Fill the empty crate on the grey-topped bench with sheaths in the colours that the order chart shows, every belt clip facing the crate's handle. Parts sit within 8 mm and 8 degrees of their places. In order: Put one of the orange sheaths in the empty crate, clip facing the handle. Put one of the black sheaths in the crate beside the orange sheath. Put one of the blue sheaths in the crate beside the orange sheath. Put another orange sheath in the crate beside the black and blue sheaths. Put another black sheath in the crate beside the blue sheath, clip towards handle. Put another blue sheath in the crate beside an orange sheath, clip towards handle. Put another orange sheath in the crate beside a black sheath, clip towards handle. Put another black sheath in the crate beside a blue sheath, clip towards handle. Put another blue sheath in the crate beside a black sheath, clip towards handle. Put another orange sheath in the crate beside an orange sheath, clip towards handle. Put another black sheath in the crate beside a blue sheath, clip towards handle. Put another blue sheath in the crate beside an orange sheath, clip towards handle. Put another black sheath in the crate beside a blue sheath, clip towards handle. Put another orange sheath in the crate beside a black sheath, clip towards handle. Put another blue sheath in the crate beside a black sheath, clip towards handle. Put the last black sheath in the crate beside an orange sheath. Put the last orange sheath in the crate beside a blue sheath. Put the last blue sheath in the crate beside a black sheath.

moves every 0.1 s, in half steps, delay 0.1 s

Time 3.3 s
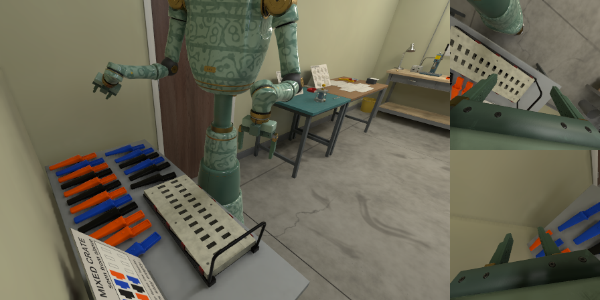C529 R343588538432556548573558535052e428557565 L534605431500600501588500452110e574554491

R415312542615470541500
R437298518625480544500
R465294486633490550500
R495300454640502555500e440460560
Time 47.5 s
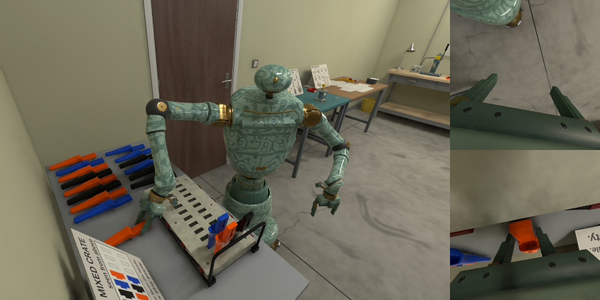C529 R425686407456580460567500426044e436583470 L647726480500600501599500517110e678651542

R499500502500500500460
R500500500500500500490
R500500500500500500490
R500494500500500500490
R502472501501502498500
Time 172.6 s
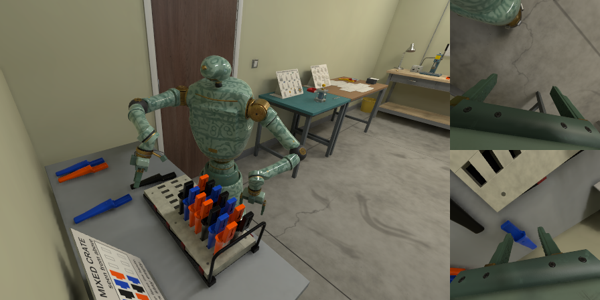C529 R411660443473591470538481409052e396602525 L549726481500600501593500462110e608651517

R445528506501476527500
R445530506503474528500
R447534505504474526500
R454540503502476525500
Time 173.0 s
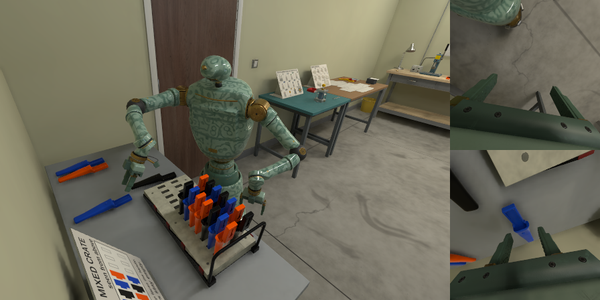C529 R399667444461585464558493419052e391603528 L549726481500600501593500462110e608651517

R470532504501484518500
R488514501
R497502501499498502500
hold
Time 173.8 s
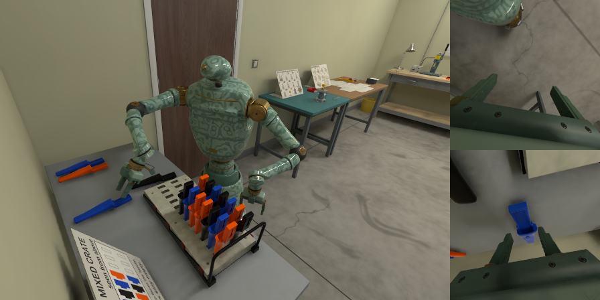C529 R393678445456581461566500425052e390608529 L549726481500600501593500462110e608651517

R497540501500500500492
R501522503
R501508503
hold
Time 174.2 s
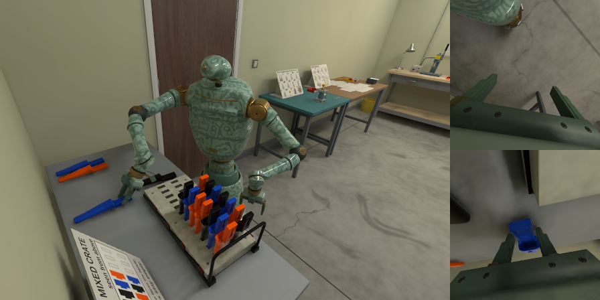C529 R393686445455581461566500425044e392613528 L549726481500600501593500462110e608651517

hold
R500498500500500500460
R500498500500500500460
R500500500500500500490
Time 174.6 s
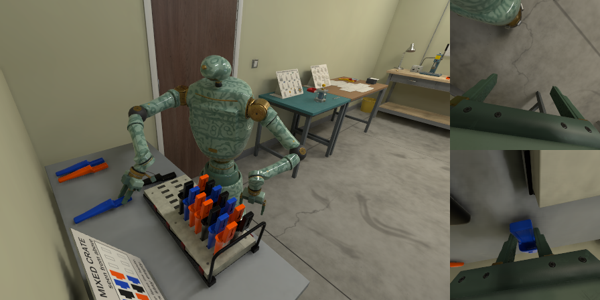C529 R393686445455581461566500425035e392613528 L549726481500600501593500462110e608651517

R499500502500500500490
R499494502498500499490
R502470501499504497500
R504440500499508493500
R511422501499514484500
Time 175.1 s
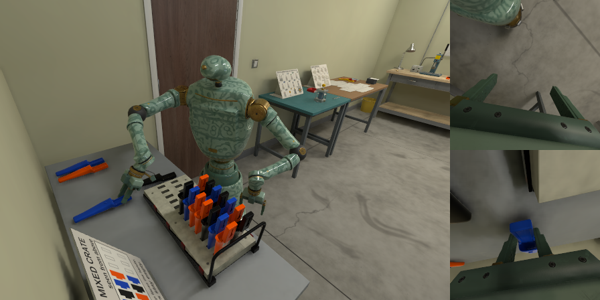C529 R392683445456581461565499424035e392611528 L549726481500600501593500462110e608651517

R518418499499522478500
R526422496499526473500
R536428492497526472500
R544436489497526472500
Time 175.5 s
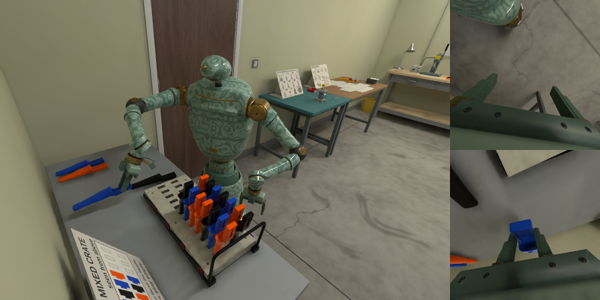C529 R396666444464587467552489415035e391602529 L549726481500600501593500462110e608651517

R553446489499526473500
R556454488497526472500
R557458486497526472500
R557460486497526472500
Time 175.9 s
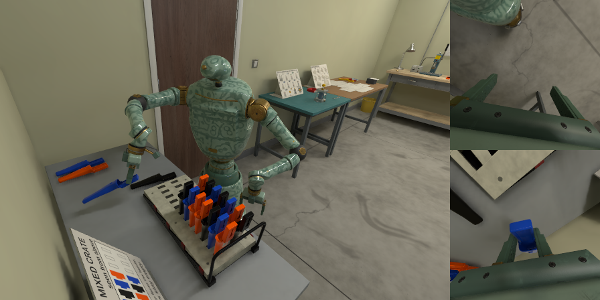C529 R408654442477593471530479407035e395597525 L549726481500600501593500462110e608651517

R559460487497524472500
R559462487497524472500
R557462486496526474500
R559462485496526474500
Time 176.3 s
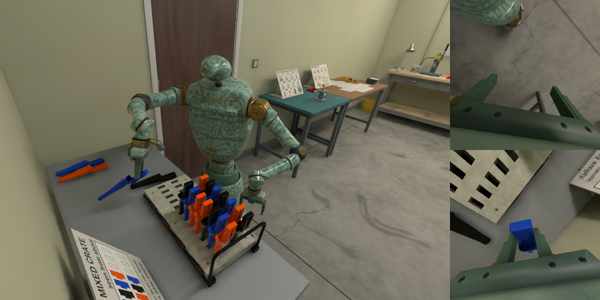C529 R420645439492596473506473404035e401595522 L549726481500600501593500462110e608651517

R559462485497526472500
R558464484497526472500
R558466484497526472500
R558468484497526472500
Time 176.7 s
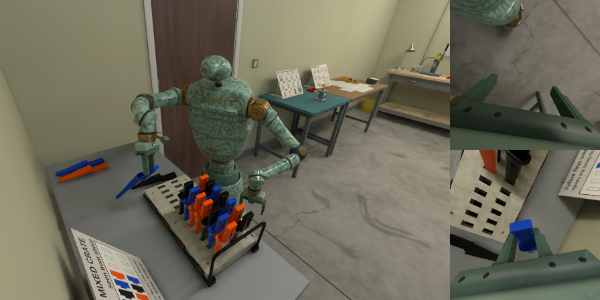C529 R433637435506596472480473406035e407594519 L549726481500600501593500462110e608651517

R558468484497526472500
R558470484495526472500e518512490
R558474484495526472500e515516491
R556480484496526474500
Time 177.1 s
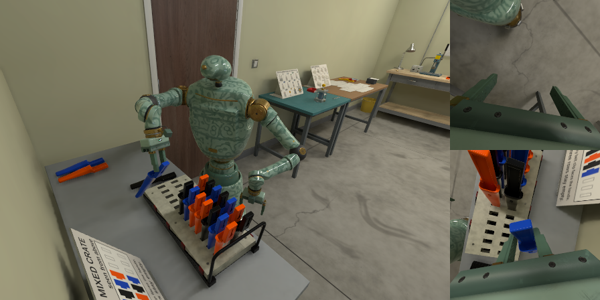C529 R447630432520592467456479413035e412594517 L549726481500600501593500462110e608651517

R556480484496526474500
R555484485497526472500
R550488487497526472500
R539492487495524472500
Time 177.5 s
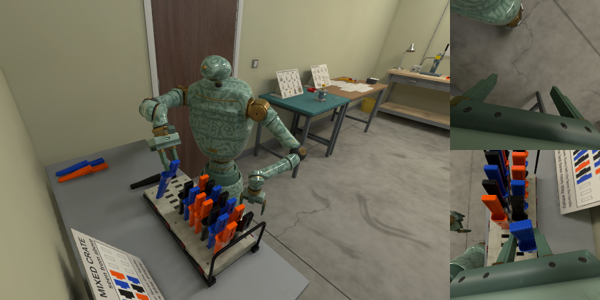C529 R459627428531586461436489424035e416597515 L549726481500600501593500462110e608651517

R526498490496524474500
R512500497499514484500
R504498500498504495500
hold
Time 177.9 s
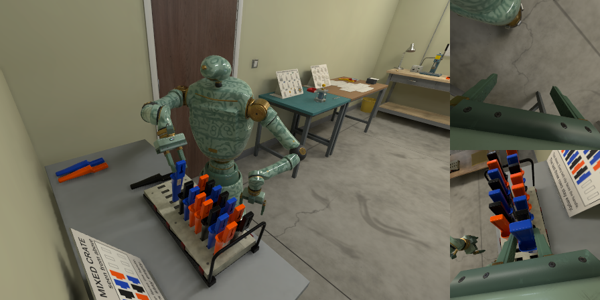C529 R465626426539579453423500436035e415602515 L549726481500600501593500462110e608651517

hold
R507516494
R515530487500500500505
R511528490
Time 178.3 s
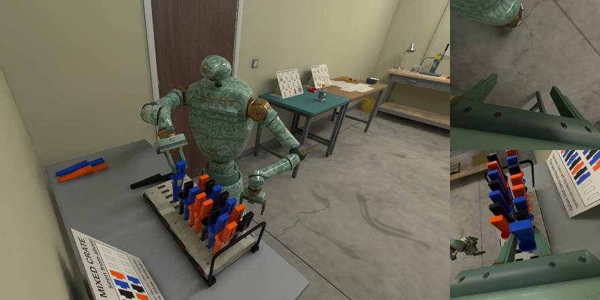C529 R466627425539579453423500436035e416603515 L549726481500600501593500462110e608651517

R503522497
R498522504
R496528505
R496530505
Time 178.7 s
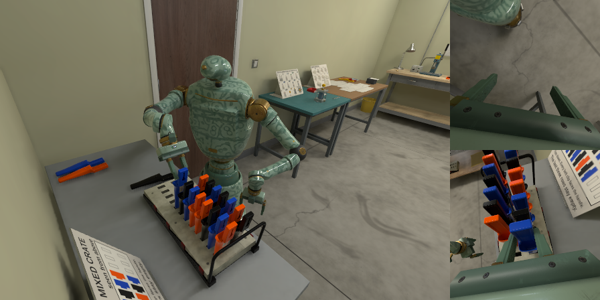C529 R467633424539579453423500436035e417607514 L549726481500600501593500462110e608651517

R498532505
R498526505
R498520505
hold
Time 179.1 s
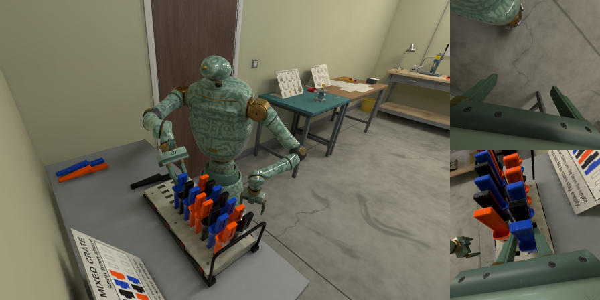C529 R467640425539579453423500436035e415611515 L549726481500600501593500462110e608651517

R499502502
hold
hold
R500500500500500500517
hold
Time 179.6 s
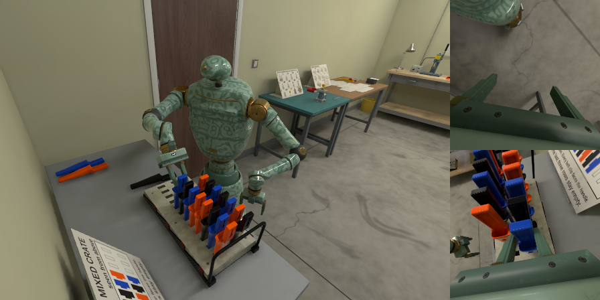C529 R466642425539579453423500436036e415612516 L549726481500600501593500462110e608651517

hold
hold
R488492512502496505500
R464482530503490512500
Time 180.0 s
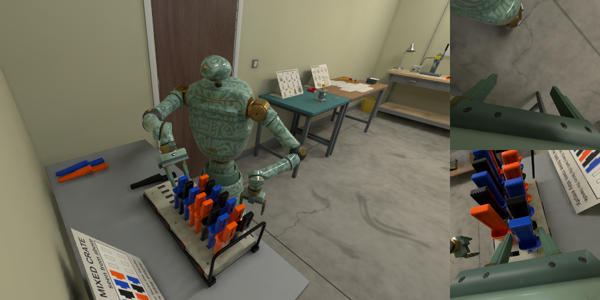C529 R466642426539579453423500436052e415612516 L549726481500600501593500462110e608651517

R444482541502484519500
R438496544504478524500e457482518
R437508542505476527500e464484517
R438516540506474529500e466482517
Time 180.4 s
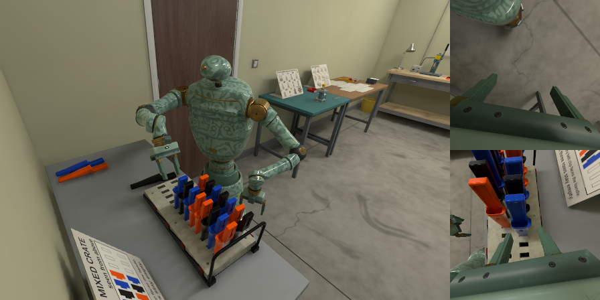C529 R454640434532586460433490426052e406608519 L549726481500600501593500462110e608651517

R439520543506474529500
R442524542506474529500
R443526542506476529500
R444528545506476529500
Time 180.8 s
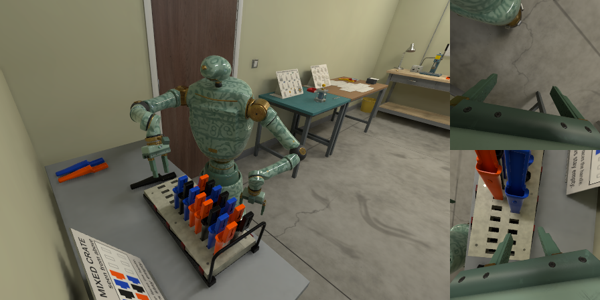C529 R441645442519593468453480414052e398605523 L549726481500600501593500462110e608651517

R448530547506476529500
R450532547506476529500
R453532549507474527500
R459534552507476527500
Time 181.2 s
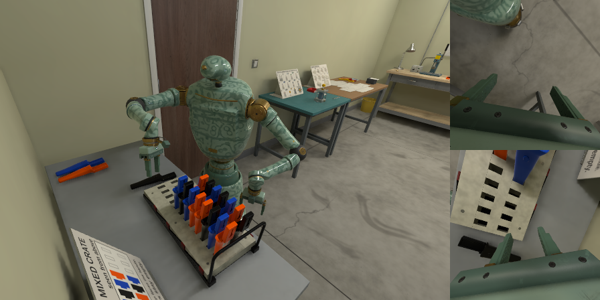C529 R429652453503596474475476406052e391602528 L549726481500600501593500462110e608651517

R467534553505476528500
R472534556505476528500
R478536558506476529500
R486534560507476527500
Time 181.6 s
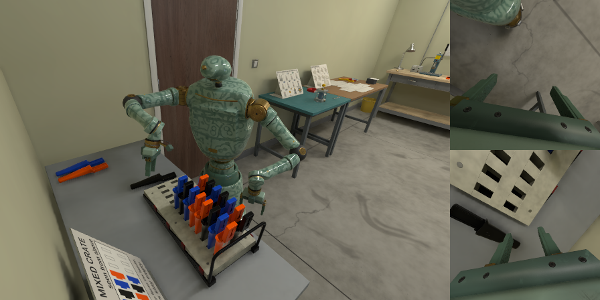C529 R422660464487596476498476403052e385600534 L549726481500600501593500462110e608651517

R497532560507476527500
R505530562506476529500
R515526559505476528500e508494493
R522524558505476527500
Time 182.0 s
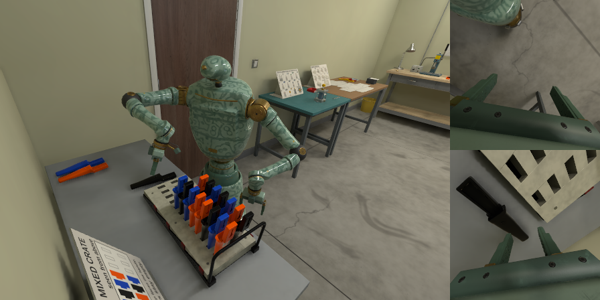C529 R422667478470592476522482404052e383598535 L549726481500600501593500462110e608651517

R530522555506476529500
R536518551506476529500
R539514549505478527500
R540510547506480525500e567472454
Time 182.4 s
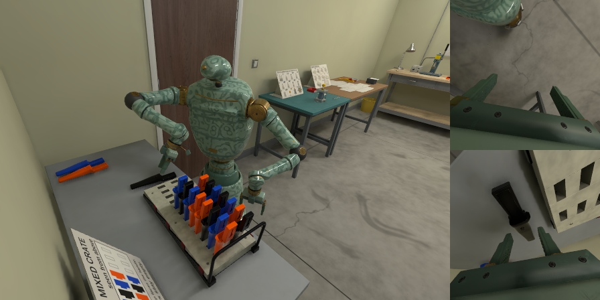C529 R428672490456585472542493410052e390595530 L549726481500600501593500462110e608651517

R532508536504484520500e559474461
R516502518
hold
hold
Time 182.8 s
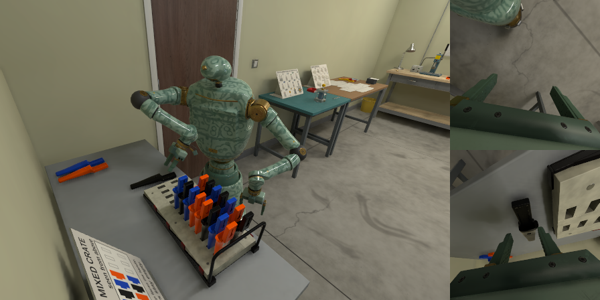C529 R434673496449581470551500414052e400591523 L549726481500600501593500462110e608651517

R500500500
hold
hold
R501500498
R503500499
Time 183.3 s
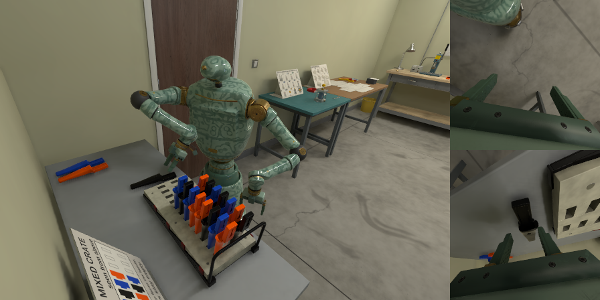C529 R434673496449581470551500414052e400591523 L549726481500600501593500462110e608651517

hold
hold
R501530498
R504558495
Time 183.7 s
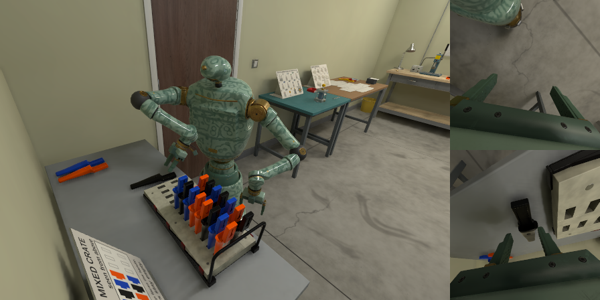C529 R434673495449581470551500414052e401591522 L549726481500600501593500462110e608651517

R503556497
R500540500500500500492
R499522502
R502508501
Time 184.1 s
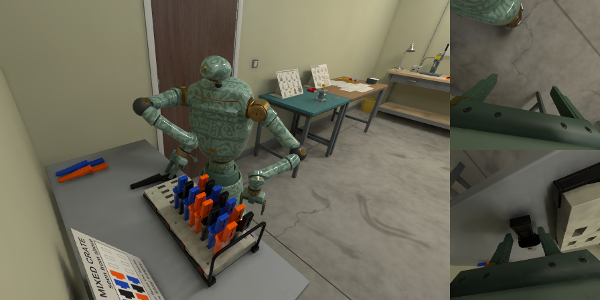C529 R434685495449581470550500414050e403600520 L549726481500600501593500462110e608651517

hold
hold
R499498502500500500460
R499498502500500500460
